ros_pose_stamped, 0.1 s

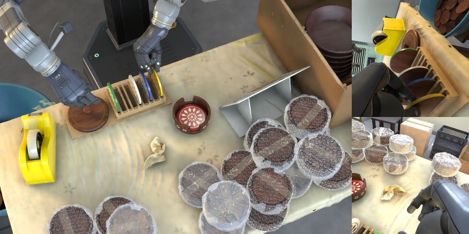R 547 -357 181, -2 46 -89, 100 4 0, 19, tips 15 23 125, 15 71 126, 6 43 75, -10 41 66, -21 39 59. L 490 -155 91, 53 -4 -85, 8 100 0, 0, tips 15 -36 125, 16 -55 127, 6 -44 74, -10 -40 66, -21 -39 59. Camera 1364 -508 1408, -46 22 -86, 46 89 -2
right_pose: {position: {x: 0.5471, y: -0.3569, z: 0.1812}, orientation: {x: -0.673, y: -0.702, z: -0.162, w: 0.170}}
right_gripper: {position: 0.0195}
right_thumb: {thumb_x: 0.0151, thumb_y: 0.0227, thumb_z: 0.1245}
right_index: {index_x: 0.0152, index_y: 0.0711, index_z: 0.1257}
right_middle: {middle_x: 0.0061, middle_y: 0.0433, middle_z: 0.0746}
right_ring: {ring_x: -0.0097, ring_y: 0.0406, ring_z: 0.0656}
right_little: {little_x: -0.0214, little_y: 0.0391, little_z: 0.0593}
left_pose: {position: {x: 0.4902, y: -0.1554, z: 0.0906}, orientation: {x: 0.040, y: 0.961, z: -0.011, w: 0.275}}
left_gripper: {position: 0.0000}
left_thumb: {thumb_x: 0.0149, thumb_y: -0.0358, thumb_z: 0.1247}
left_index: {index_x: 0.0161, index_y: -0.0555, index_z: 0.1265}
left_middle: {middle_x: 0.0063, middle_y: -0.0441, middle_z: 0.0738}
left_ring: {ring_x: -0.0098, ring_y: -0.0401, ring_z: 0.0658}
left_little: {little_x: -0.0211, little_y: -0.0389, little_z: 0.0593}

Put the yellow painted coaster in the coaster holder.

right_gripper: {position: 0.0191}
right_thumb: {thumb_x: 0.0153, thumb_y: 0.0231, thumb_z: 0.1242}
right_index: {index_x: 0.0150, index_y: 0.0709, index_z: 0.1257}
right_middle: {middle_x: 0.0060, middle_y: 0.0428, middle_z: 0.0743}
right_ring: {ring_x: -0.0097, ring_y: 0.0407, ring_z: 0.0656}
right_little: {little_x: -0.0212, little_y: 0.0392, little_z: 0.0594}
left_pose: {position: {x: 0.4904, y: -0.1548, z: 0.0906}, orientation: {x: 0.040, y: 0.961, z: -0.010, w: 0.275}}
left_gripper: {position: 0.0004}
left_thumb: {thumb_x: 0.0149, thumb_y: -0.0384, thumb_z: 0.1244}
left_index: {index_x: 0.0167, index_y: -0.0513, index_z: 0.1256}
left_middle: {middle_x: 0.0062, middle_y: -0.0441, middle_z: 0.0739}
left_ring: {ring_x: -0.0099, ring_y: -0.0403, ring_z: 0.0656}
left_little: {little_x: -0.0217, little_y: -0.0388, little_z: 0.0593}
